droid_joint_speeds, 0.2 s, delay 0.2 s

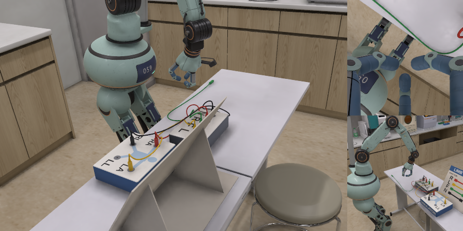R joints 19 37 112 7 51 65, 317 -103 860, -39 20 -90, -5 -98 -20, 20, tips 0 -18 133, 16 9 133, -16 9 132. Torso joints 290. Base. Camera 967 -1180 1417, -48 73 -49, 85 52 -6

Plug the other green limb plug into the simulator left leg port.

[-0.27, -0.05, 0.42, 1.01, -0.47, -0.72, 0.85, 0.000, 0.000, 0.000, 0.000, 0.000, 0.000, 0.000, 0.000, 0.000, 0.000, 0.000, 0.000, 0.00]
